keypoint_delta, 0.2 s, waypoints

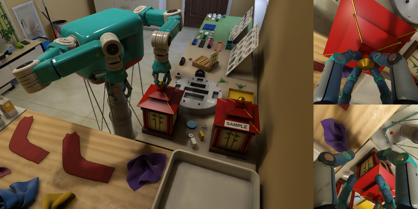R -166 529 668, 0 100 0, 36 0 93, 52, tips 0 -33 123, 33 0 123, 0 33 123, -33 0 123. L 10 575 803, 0 100 0, 59 0 81, 24, tips 0 18 123, 19 0 123, 0 -19 123, -19 0 123. Base. Camera 872, -2 66 75, 100 2 0

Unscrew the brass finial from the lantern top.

R500500500499500496502500504t500500501i500500500m500500500r500500500 L500500500515500492488500507t500503500i503500500m500497500r497500500 B500500500
